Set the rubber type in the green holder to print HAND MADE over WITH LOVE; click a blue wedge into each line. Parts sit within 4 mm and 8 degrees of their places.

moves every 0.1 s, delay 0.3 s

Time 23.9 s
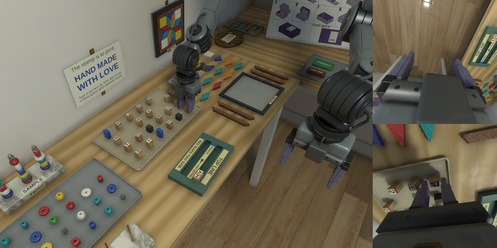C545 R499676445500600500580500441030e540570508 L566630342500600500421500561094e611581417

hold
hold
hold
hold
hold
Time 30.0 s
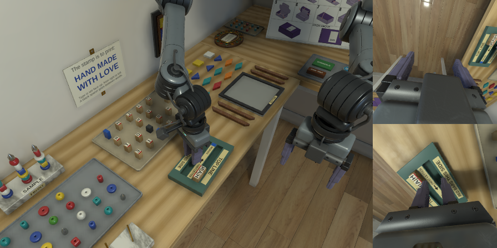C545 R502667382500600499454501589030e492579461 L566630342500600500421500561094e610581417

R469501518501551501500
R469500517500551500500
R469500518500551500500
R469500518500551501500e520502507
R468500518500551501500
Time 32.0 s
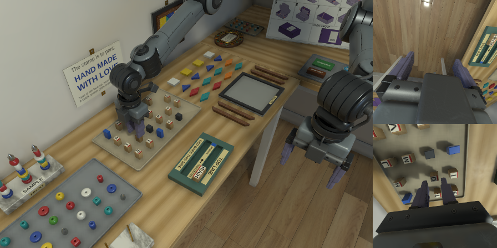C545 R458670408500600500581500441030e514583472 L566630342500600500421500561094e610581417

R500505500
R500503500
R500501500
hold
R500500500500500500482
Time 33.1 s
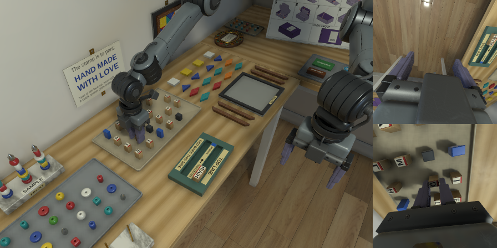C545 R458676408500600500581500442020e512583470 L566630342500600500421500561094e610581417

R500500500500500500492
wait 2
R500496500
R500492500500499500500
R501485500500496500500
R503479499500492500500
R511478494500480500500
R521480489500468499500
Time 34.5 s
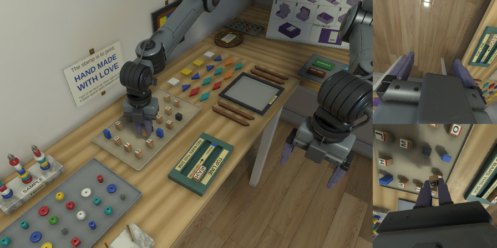C545 R468664403500600500600500496019e513583476 L566630342500600500421500561094e610581417

R534500482500448499500
R534500483500448499500
R534500482499449499500
R534500483500449500500
R534500483500448500500
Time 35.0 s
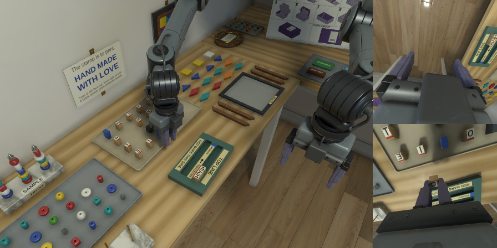C545 R487663393500600500557500582019e505582477 L566630342500600500421500561094e610581417

R534500483500448499500e488496476
R532501484500449499500e491495473
R529503486500452499500
R522504489500457500500
R513505493500469500500
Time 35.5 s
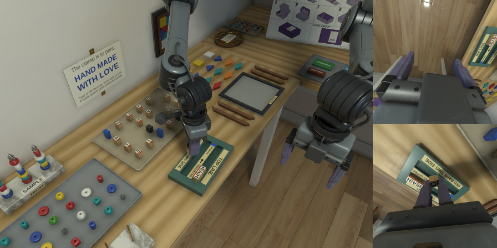C545 R504663385500600500472500596019e496581466 L566630342500600500421500561094e611581417

R507505497500481499500
R503503499500492499500
R501501500500498500500
hold
hold
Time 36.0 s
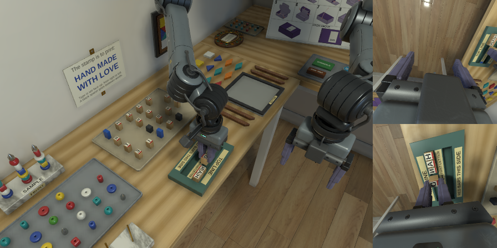C545 R514666380500600500416500555019e490577454 L566630342500600500421500561094e611581417

R500506500
R500512500
R500513499
R500511499
R500510500
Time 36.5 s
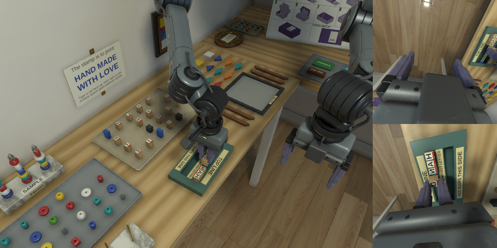C545 R514668380500600500416500554019e490577454 L566630342500600500421500561094e611581417

R499510500
R499508499
R500506499
hold
hold
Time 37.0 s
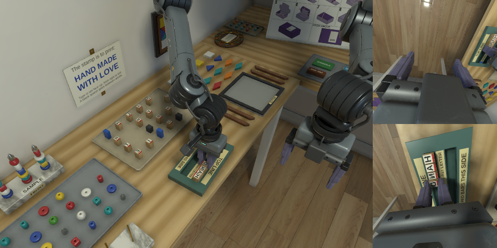C545 R514673380500600500416500555019e490576451 L566630342500600500421500561094e611581417

hold
R500500500500500500511
hold
hold
hold
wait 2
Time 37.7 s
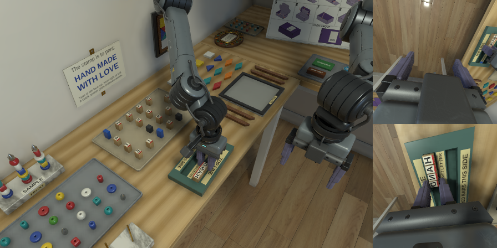C545 R514675379500600500416500555030e490576450 L566630342500600500421500561094e611581417

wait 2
R500498500
R500494501
R500488502500504500500
R498484505500510500500
R494486514500522500500
R490491524500534500500e510510540
R487496531500544500500
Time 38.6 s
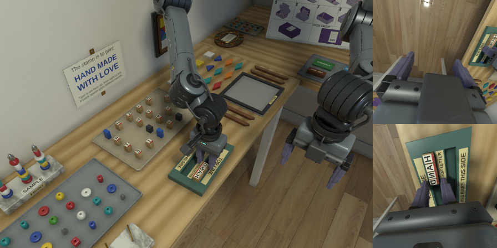C545 R514672380500600500417500556030e490577452 L566630342500600500421500561094e611581417

R486498532500550500500
R485499532500551500500
R486500532500552500500
R487501532500552500500
R487501531500551500500
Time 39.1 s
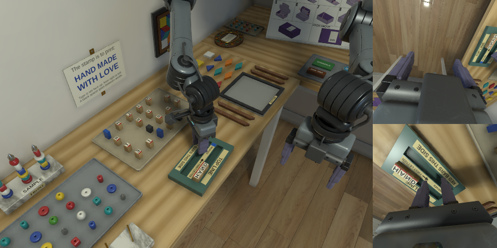C545 R508667392500600500471500596030e495581473 L566630342500600500421500561094e610581417

R486500532500551501500
R486500532500552501500
R487500532500551500500e532494526
R487500531500551500500e536493521
R487501530500552500500
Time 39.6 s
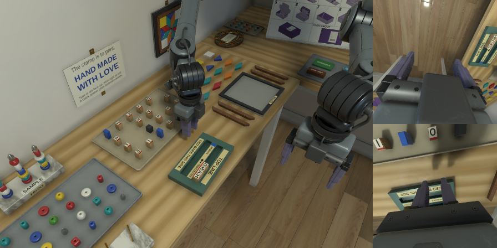C545 R501667410500600500564500577030e507580494 L566630342500600500421500561094e610581417

R487501528500551500500
R489502524501547500500
R492502519501542501500
R495503512500531501500
R497503507500518500500
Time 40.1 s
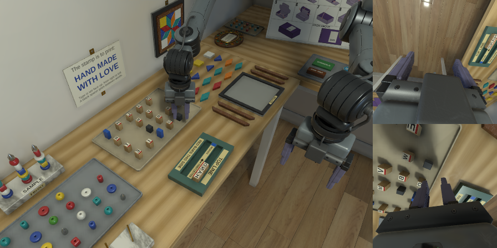C545 R494667426500600500600500497030e527576503 L566630342500600500421500561094e610581417

R499502503500508500500
hold
hold
hold
hold
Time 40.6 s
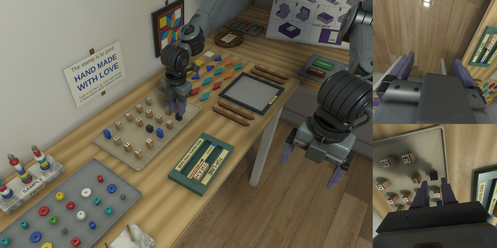C545 R491669434500600500581500441030e537574501 L566630342500600500421500561094e611581417

hold
R499507500
R499513500500501500500
R500514500
R501513500
R500510500
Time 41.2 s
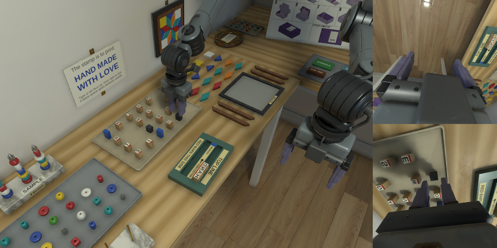C545 R491670434500600500581500442030e537575501 L566630342500600500421500561094e611581417

R500506500
R500503500
hold
hold
R500500500500500500482
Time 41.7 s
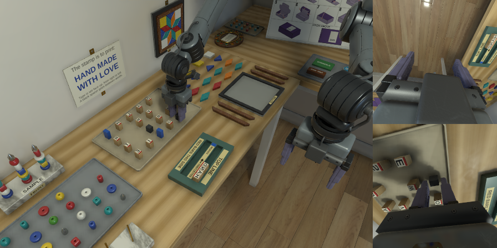C545 R491676434500600500581500441030e536576498 L566630342500600500421500561094e611581417

hold
hold
hold
hold
hold
R500500500500500500492
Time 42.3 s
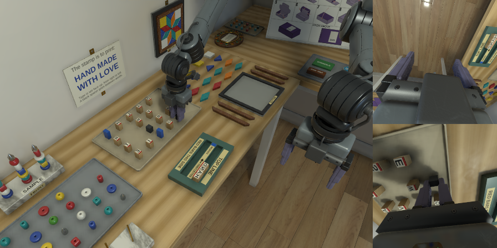C545 R491676434500600500581500441020e536576498 L566630342500600500421500561094e611581417

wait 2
R500497500
R500493500
R500487500500497500500
R501481499500492500500
R504478492500481500500
R508479483500470500500
R512485475500459500500
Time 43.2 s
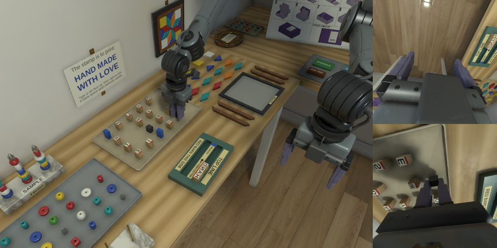C545 R491673434500600500582500442019e536575499 L566630342500600500421500561094e610581417

R515492470500451500500
R516497468500447500500
R516499468500447499500
R516499468500447499500
R517500468500448500500
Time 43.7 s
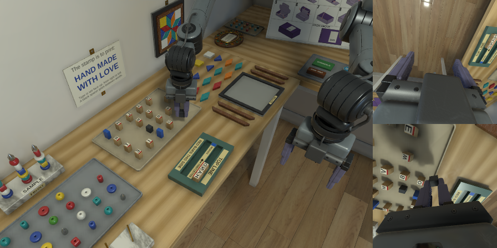C545 R495664425500600500600500492019e522576504 L566630342500600500421500561094e610581417

R516500468500448500500
R516500468500448499500
R517500467500448499500
R517500468500448499500e486502461
R515500469500448500500e487500459
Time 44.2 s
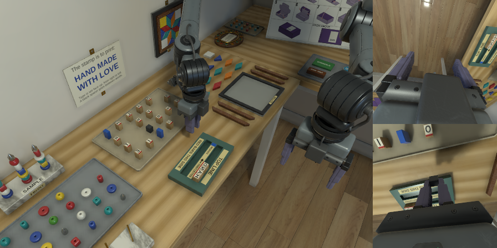C545 R505664406499600500551500586019e505581491 L566630342500600500421500561094e611581417

R515501471500448500500
R513503475500451499500
R510504481500456499500
R506505488500468500500
R502505494500481500500
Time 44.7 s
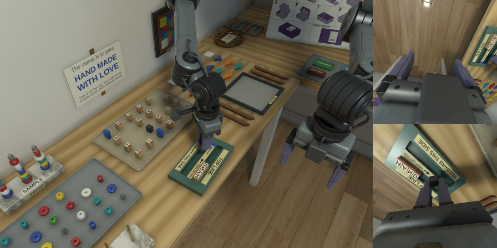C545 R513664389499600500455500589019e496581469 L566630342500600500421500561094e611581417

R501503499500491499500
hold
hold
hold
R500506500
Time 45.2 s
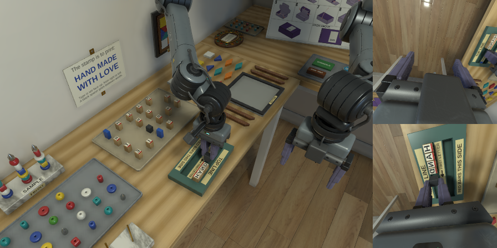C545 R516666383500600500416500554019e490578457 L566630342500600500421500561094e611581417

R500512500
R500513500
R500511500500500501500
R500510500
R500510500
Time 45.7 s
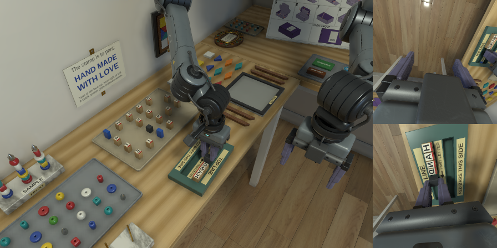C545 R516669383501600500416501555019e490578456 L566630342500600500421500561094e610581417

R499508499
R500505499
R500503500
hold
hold
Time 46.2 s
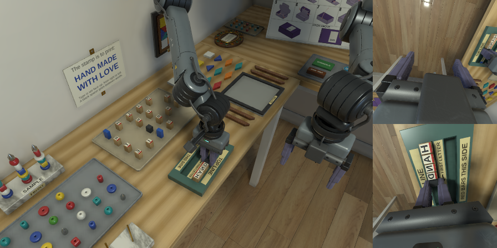C545 R516675383500600500416500554019e490577454 L566630342500600500421500561094e610581417

R500501500500500500511
hold
hold
hold
hold
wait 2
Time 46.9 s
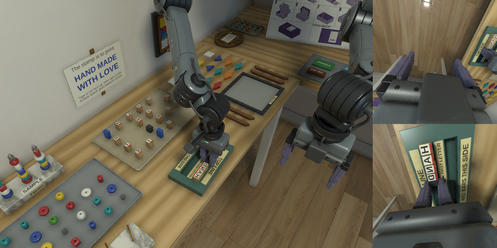C545 R516675383499600500416500555026e490577453 L566630342500600500421500561094e611581417

hold
R500496500
R500491501500501500500
R496485503500506500500
R490481507500513500500
R479485514500525500500e504506531
R471492521500536500500
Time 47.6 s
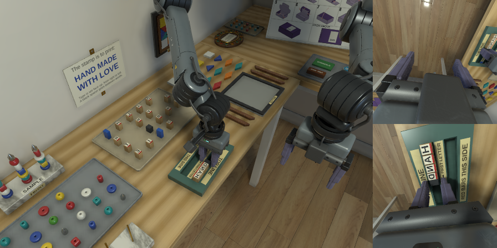C545 R516674383500600500416500555030e490577454 L566630342500600500421500561094e610581417

R467498525501544500500
R466500523500549500500
R466500523500551500500
R466500524500551500500
R466500523500551500500e523502526
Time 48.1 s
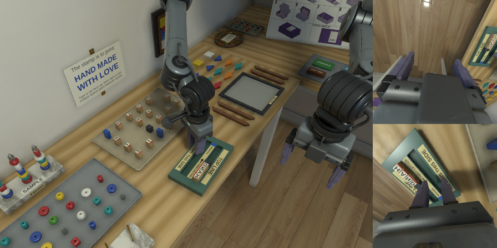C545 R506667390500600500448500586030e492580470 L566630342500600500421500561094e610581417

R466500523500551501500e525502521
R467501524500550501500
R467500523500550500500
R466500523500551500500
R466500523500551501500
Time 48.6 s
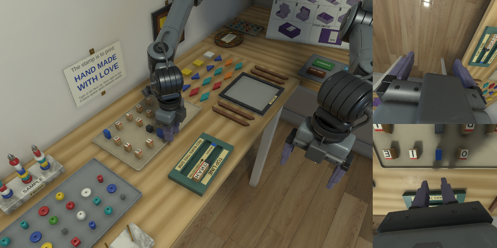C545 R487667403500600500542500591030e504581485 L566630342500600500421500561094e610581417

R466500523501550501500
R467500522500550500500
R472501519500547500500
R477503516501541500500
R484503510500529501500
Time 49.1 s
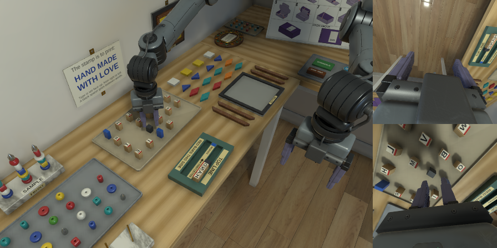C545 R467667418500600500600500506030e516582487 L566630342500600500421500561094e610581417

R491503505500518501500
R497502503501509500500
hold
hold
hold
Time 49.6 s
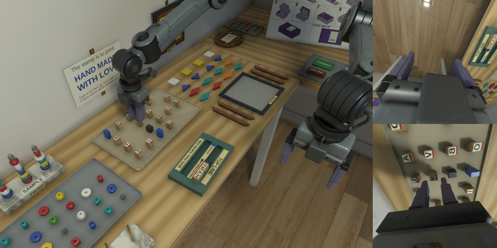C545 R456669426500600500582500443030e521582481 L566630342500600500421500561094e610581417

R500507499
R500513499
R500514499499499501500
R500512500
R500509500
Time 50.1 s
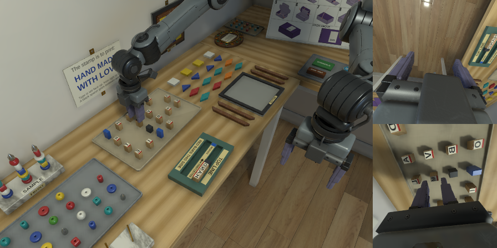C545 R456670426500600501581500441030e520582481 L566630342500600500421500561094e610581417

R499505499
R499502500
hold
R500500501500500500482
hold
